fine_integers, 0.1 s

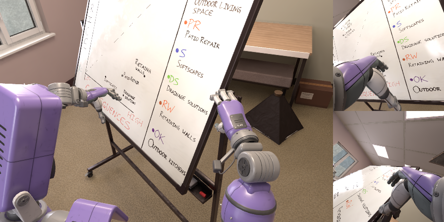R 412 -436 1407, 79 35 -50, 45 21 87, 68, tips 15 5 125, 21 88 125, 4 88 125, -12 89 122. L 528 -25 1283, 26 -26 -93, -93 21 -31, 96, tips 15 12 123, 21 -106 124, 4 -106 125, -13 -107 122. Camera -179 -448 1839, 78 21 -59, 23 -97 -4
41171,-43619,140714,12630,19568,11243,6818,1502,530,12482,2106,8849,12541,402,8847,12532,-1241,8879,12169,52839,-2549,128260,-18617,24061,-5698,9600,1506,1201,12308,2110,-10569,12422,397,-10623,12529,-1254,-10690,12154

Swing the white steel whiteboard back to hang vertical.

43748,-46868,138639,10325,18462,12935,6826,1515,494,12481,2102,8868,12539,402,8865,12534,-1245,8846,12169,56302,-4161,124021,-17756,24271,-7059,9600,1506,1201,12308,2110,-10565,12424,397,-10619,12530,-1254,-10691,12154
